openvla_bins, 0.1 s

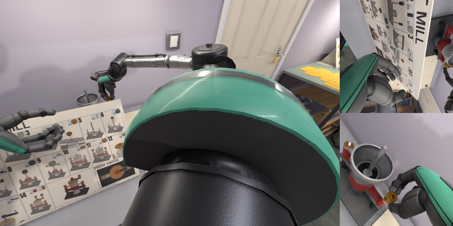R -290 -73 723, -8 78 63, -80 -42 42, 20, tips 13 27 125, 27 61 126, 9 62 125, -10 41 64, -22 40 58. L -312 22 404, 53 -36 77, 8 -88 -47, 30, tips 15 -24 124, 21 -69 126, 4 -69 125, -12 -70 122, -28 -72 109. Base. Head -73 38. Camera 565, 4 -78 -62

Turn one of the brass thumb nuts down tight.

128 128 128 128 128 128 12 128 128 128 127 128 128 127 127 128 128 128 128 128 128 128 128 128 128 128 128 128 79 128 128 128 128 128 128 128 128 128 128 128 128 128 128 128 128 128 128 128 128
